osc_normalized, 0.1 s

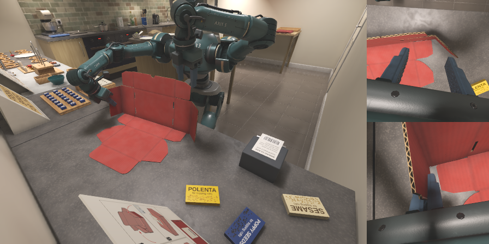R 516 -207 85, -55 0 -83, 0 100 0, 2. L 464 187 257, -19 -4 -98, 33 94 -10, 59. Base. Camera 979 461 480, -71 -40 -58, -49 87 -1

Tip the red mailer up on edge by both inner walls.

[0.000, 0.000, 0.000, 0.000, 0.000, 0.000, 1.00, -0.012, -0.048, 0.038, -0.038, -0.076, -0.156, -0.13, 0.000, 0.000, 0.000]
